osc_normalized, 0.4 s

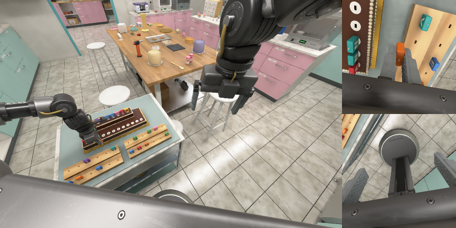R 377 -86 499, 0 0 -100, 0 -100 0, 110. L 374 466 139, -1 0 -100, -79 -61 1, 11. Camera 126 11 750, 64 9 -77, 13 -99 0

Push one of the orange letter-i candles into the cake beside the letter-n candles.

[0.000, 0.000, 0.000, 0.000, 0.000, 0.000, -1.00, 0.371, 0.261, 0.016, 0.000, 0.000, 0.000, 1.00]
